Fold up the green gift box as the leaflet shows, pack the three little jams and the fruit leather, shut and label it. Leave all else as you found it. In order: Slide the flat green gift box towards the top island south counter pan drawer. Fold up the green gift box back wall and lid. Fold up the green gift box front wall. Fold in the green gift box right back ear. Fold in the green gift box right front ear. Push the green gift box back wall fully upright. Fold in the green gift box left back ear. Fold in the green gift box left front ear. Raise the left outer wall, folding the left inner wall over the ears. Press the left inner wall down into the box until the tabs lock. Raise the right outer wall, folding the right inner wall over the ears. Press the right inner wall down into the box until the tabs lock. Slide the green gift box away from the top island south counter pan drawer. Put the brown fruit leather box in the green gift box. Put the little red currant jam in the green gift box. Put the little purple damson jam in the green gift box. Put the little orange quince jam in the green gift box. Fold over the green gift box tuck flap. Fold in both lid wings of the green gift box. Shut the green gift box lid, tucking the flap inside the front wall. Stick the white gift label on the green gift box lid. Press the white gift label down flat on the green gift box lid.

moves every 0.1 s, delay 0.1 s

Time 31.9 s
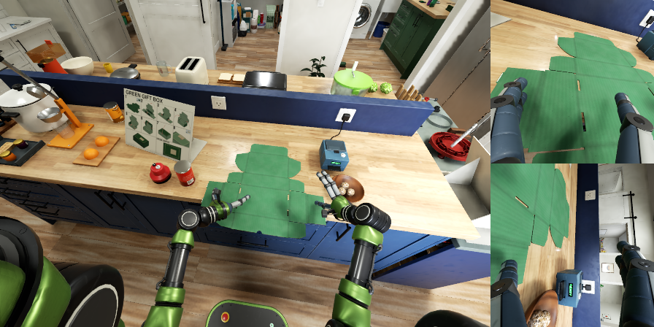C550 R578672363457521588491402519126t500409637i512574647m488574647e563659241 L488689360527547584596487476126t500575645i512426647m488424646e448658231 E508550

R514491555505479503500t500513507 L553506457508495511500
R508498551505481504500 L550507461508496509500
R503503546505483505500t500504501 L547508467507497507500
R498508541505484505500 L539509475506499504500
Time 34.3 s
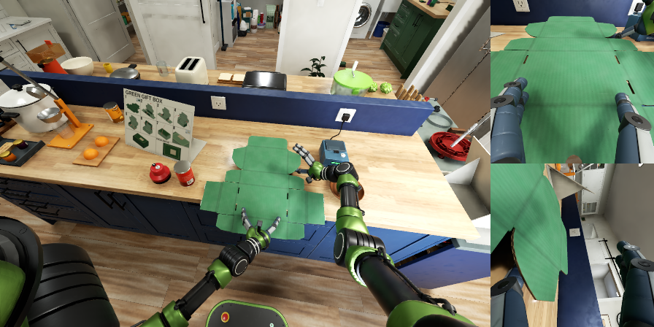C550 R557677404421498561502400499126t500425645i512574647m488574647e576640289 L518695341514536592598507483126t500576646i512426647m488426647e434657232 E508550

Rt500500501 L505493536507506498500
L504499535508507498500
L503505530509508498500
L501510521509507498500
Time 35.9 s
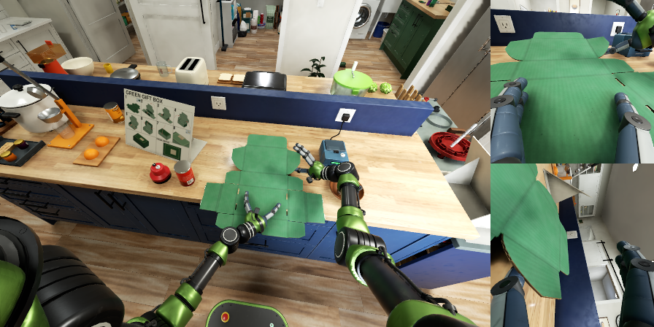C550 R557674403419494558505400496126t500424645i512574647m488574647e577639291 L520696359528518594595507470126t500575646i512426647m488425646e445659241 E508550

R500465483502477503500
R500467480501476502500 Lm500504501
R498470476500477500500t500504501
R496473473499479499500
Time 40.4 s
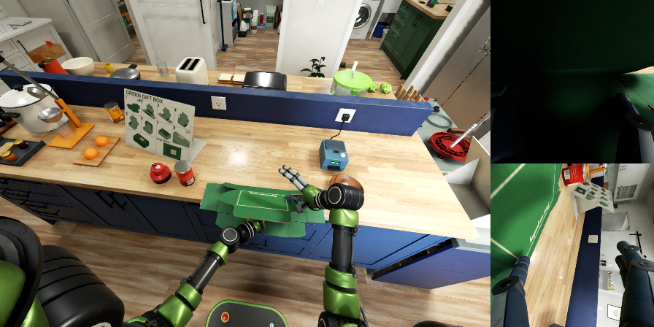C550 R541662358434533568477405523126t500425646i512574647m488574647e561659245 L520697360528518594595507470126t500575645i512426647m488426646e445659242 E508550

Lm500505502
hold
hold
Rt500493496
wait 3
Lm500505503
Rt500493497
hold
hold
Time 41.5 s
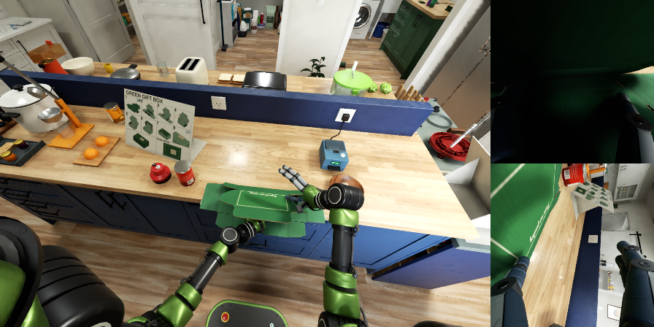C550 R541662358434533568477405523126t500425645i512574647m488574647e561659245 L520697360528518594595507470126t500575646i512426647m488426647e445659242 E508550

hold
hold
Lm500505501
Rt500493498
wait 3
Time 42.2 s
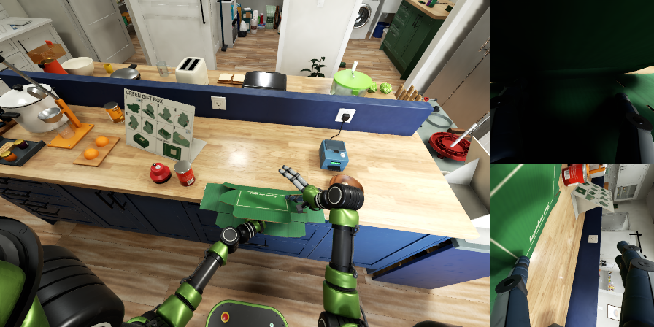C550 R541662358435533568477405523126t500425646i512574647m488574647e561659245 L520697360528518594595507470126t500575646i512426647m488426646e445659242 E508550

R504493507502492503500t500494496 Lm500505502
R508485515504484506500
R513480521506479508500
R515481523507477509500 Lt500498500
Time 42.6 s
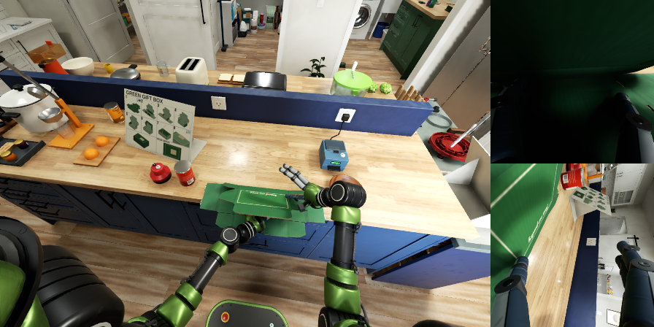C550 R542660359429530564478404520126t500422645i512574647m488574647e562659249 L520697360528518594595507470126t500575646i512426647m488426646e446659242 E508550

R515484523507477510500t500499499
R515486522506478511500t500501500
R516490524506478512500t500502500
R516494527506479512500t500502501 Lt500498501
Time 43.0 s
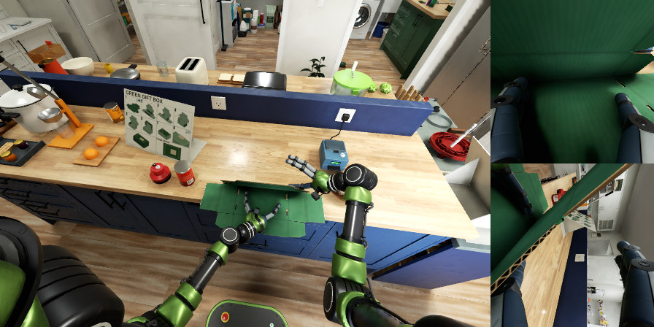C550 R546654366412516544486401508126t500420643i512574647m488574647e568654265 L520697360528518594595507470126t500575645i512426647m488426646e445659242 E508550

R518497533505480513500t500503502
R518500539504482513500t500503502
R518504542503488512500
R517507540501495509500 L499504499498501502500
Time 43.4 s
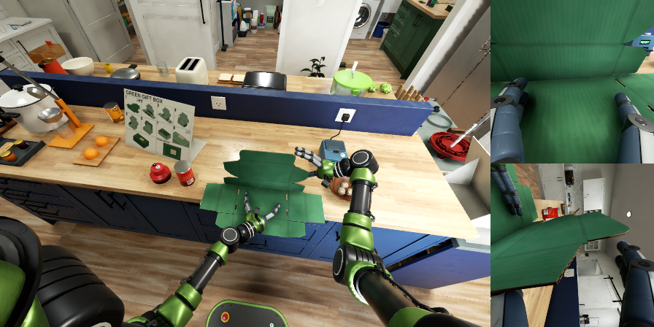C550 R551652377402500522500400500126t500424645i512574647m488574647e577644284 L520697360528518594595507470126t500575645i512426647m488426646e445659242 E508550

R525506526497503502500 L499496498493500503500t500498501
R535501511493509496500 L498486497488499505500
R542497499490514490500 L496479496483498506500
R542495490487521486500 L495477499480496506500t500500501m500502501
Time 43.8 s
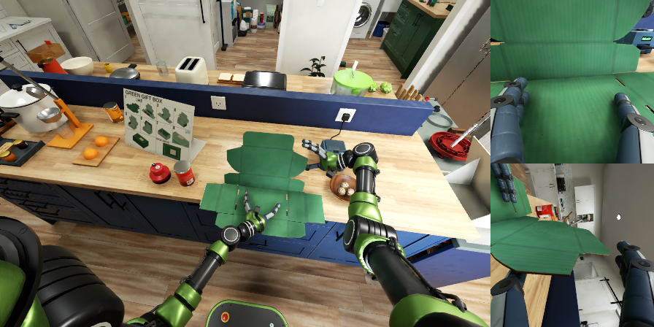C550 R559654386402494520506400502126t500425645i512574647m488574647e583633295 L520696358528525593595507470126t500574646i512426647m488428647e445659240 E508550

R535497479485526484500 L493482501477496507500t500501500m500497499
R520501462487527484500 L492487505476495507500t500502499
R506504446489527486500 L492490507475495507500m500496498
R495507435493526488500 L492493508474495507500m500498499
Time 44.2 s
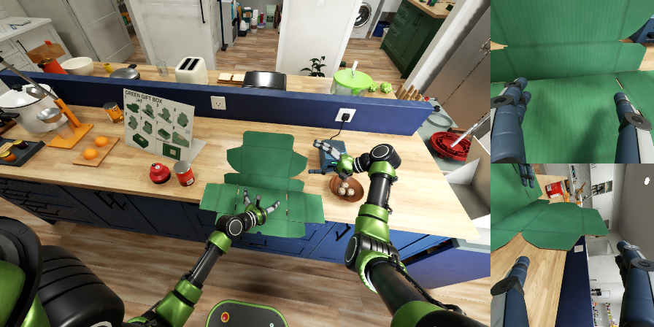C550 R572654382412516545491402518126t500425645i512574647m488574647e582642283 L518690359522549584595507471126t500574646i512426647m488428648e445659242 E508550

R488508430495527490500 L492494509474496506500
R479511429497529491500 L492497509474495506500
R471514431499531492500 L492500510474495506500
R464517434502531493500 L492505512474495506500
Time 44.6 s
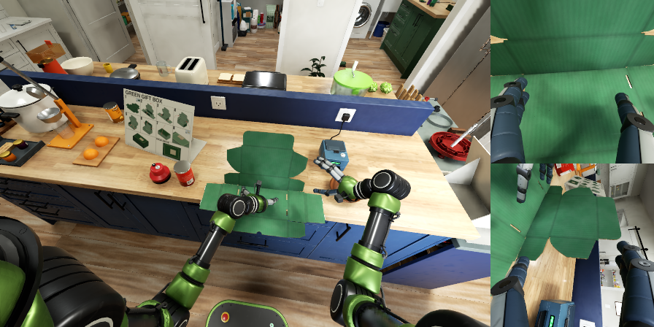C550 R570657360434531568486405529126t500425645i512574647m488574647e569657256 L516689362514573567596505474126t500575645i512426647m488426647e451660253 E508550

R459519436504531494500 L493509513475495506500
R457522438505529496500 L494512513475495506500
R456524441506526498500 L496513510477495506500
R456526445505521499500 L498513506484496504500
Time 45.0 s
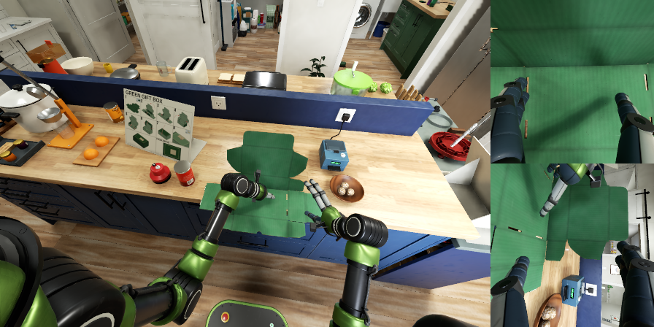C550 R558664339465533588490406531126t500425645i512574647m488574647e554658217 L513692366505590543598505478126t500575645i512426647m488426647e458657268 E508550

R456529451505516500500 L499512502491498502500
R458534463506512501500 L500512499
R461538474507508502500 L500511499
R468539485509504502500
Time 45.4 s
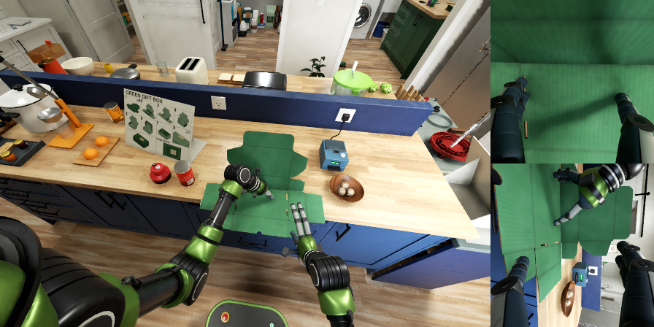C550 R544674323486528595495404528126t500425645i512574647m488574647e567649191 L513696367501596530598505481126t500576645i512426647m488426647e461655276 E508550

R475536492510500502500 Lt500499501
R477529499512496502500 L500508499
R477520505513494502500
R478511515512493502500
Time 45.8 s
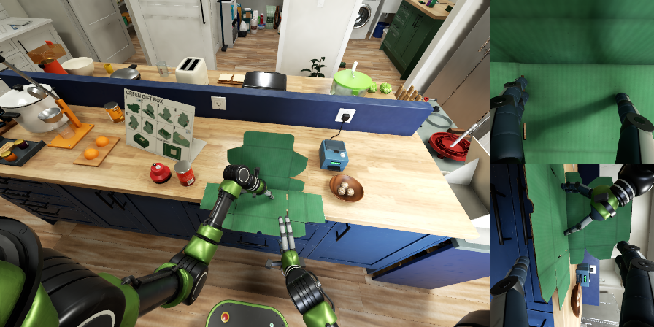C550 R535686320488516598498401516126t500425645i512574647m488574647e581647193 L513696368503596529598503481126t500576645i512426647m488426646e461655276 E508550

R482505521510494502500
R489502518506496501500 L500508499500500503500t500498500
hold
R499500503501499500500 Lt500498501
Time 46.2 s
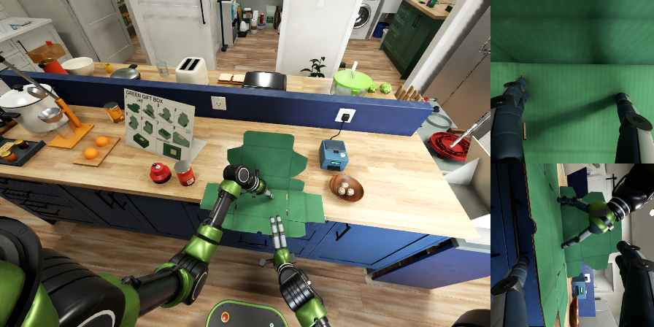C550 R528688325481504598499400503126t500425645i512574647m488574647e580650198 L513696368503596529598503481126t500576645i512426647m488426646e461655276 E508550

Lm500501501
hold
hold
R499493501499500500500 Lt500498501
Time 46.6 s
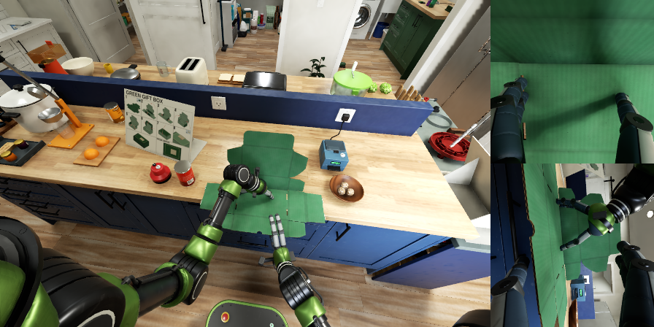C550 R528688326480503598499400503126t500425645i512574647m488574647e579650198 L513696368503596529598503481126t500576645i512426647m488426647e461655277 E508550

R498482501499501500500
R498472503497502500500
R499467505495503499500
R500466510494504499500
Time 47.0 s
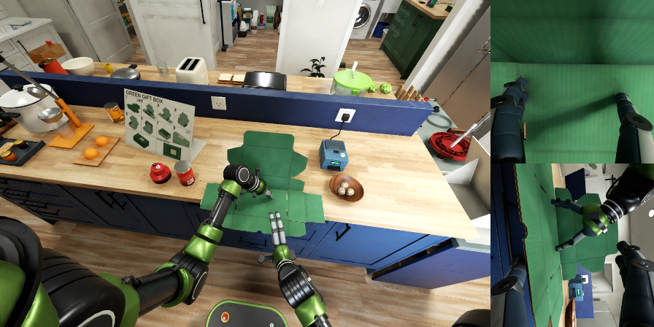C550 R528683326482505598499400505126t500423645i512574647m488574647e580650198 L513696368503596529598503481126t500576645i512426647m488425647e461655276 E508550

R500467516494504499500t500503501 Lt500497501
R501470523493504499500t500505502 Lm500502500
R502474528493504499500t500506503
R503479535492504499500t500508504
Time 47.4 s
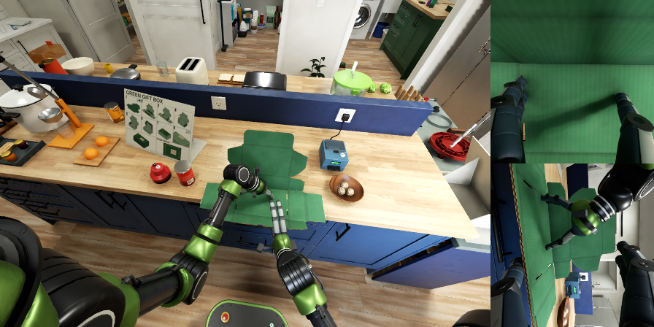C550 R528673332486513598498401513126t500419643i512574647m488574647e577652203 L513696368503596529598503481126t500575645i512426647m488425646e461655277 E508550

R503486540491504499500t500510505
R503494545488504499500t500512505 L499509498
R503500547485504499500t500512505 Lm500503501
R503507545484504499500t500512505 Lm500503502
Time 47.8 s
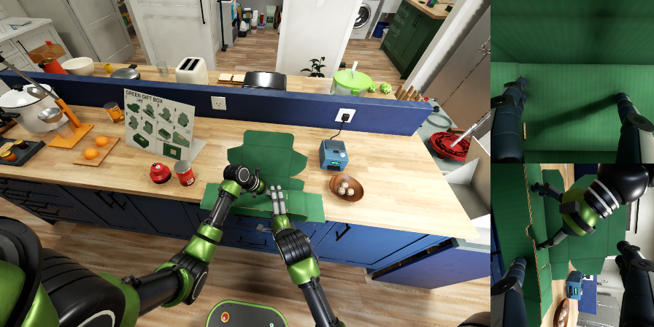C550 R529669344491526596498403526126t500421644i512574647m488574647e568657215 L513696368503596529598503481126t500576645i512426647m488425646e461655276 E508550

R503516541485504499500t500511505
R503518530488503499500t500510504 Lt500496502
R502513519
hold
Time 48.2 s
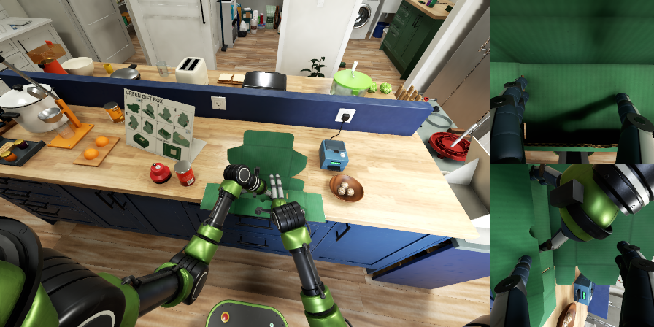C550 R530673355495543590498410543126t500428647i512574647m488574647e559660234 L513696368502596529598503482126t500576645i512426647m488426647e461655276 E508550

Rt500504501
R501505506t500503501 Lt500495502
Rt500501500
Rt500501500
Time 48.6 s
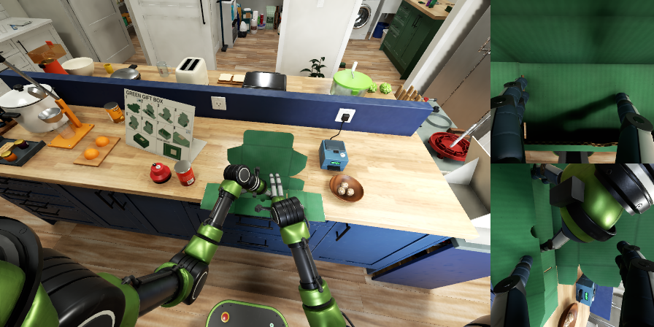C550 R530674356495546589498411546126t500429647i512574647m488574647e558660238 L513696369503595530598503482126t500576645i512426647m488426647e461655277 E508550

Rt500499500
hold
Rt500499500
Rt500499499 Lt500495502m500503500
Rt500498499
hold
